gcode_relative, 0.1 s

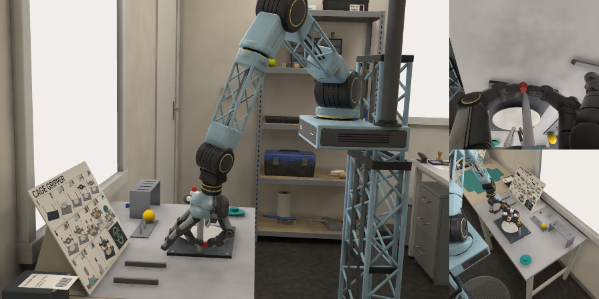R 524 391 53, 8 -19 -98, 99 10 7, 9, tips 0 -18 157, 30 117 162, 0 14 159, -30 106 171. Base. Camera 515 1873 574, -3 -99 -15, -100 2 3

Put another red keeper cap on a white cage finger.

G91 G1 X1.3 Y-5.2 Z25.0 A0.1 B-0.2 C-1.7 S0.0
M100 (index) 0.0 -2.3 1.1
M100 (ring) 0.0 -1.9 1.0
